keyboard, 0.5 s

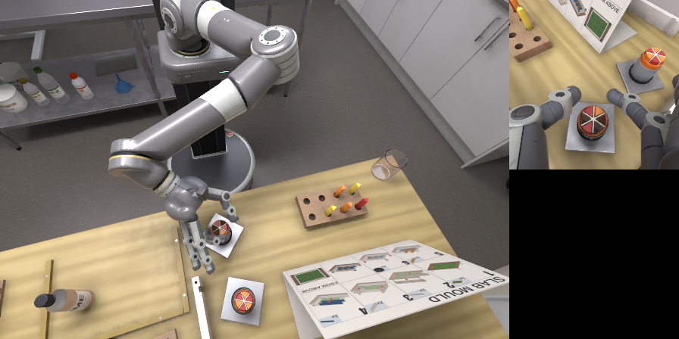R -35 635 165, 70 63 -34, -43 -1 -90, 35, tips 0 -30 176, 30 109 169, 0 28 178, -30 115 166. Camera 770, 6 88 47, 100 -7 0

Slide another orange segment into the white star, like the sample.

> d111 w25 q10 z5 index 0 10 -8 ring 0 3 -3
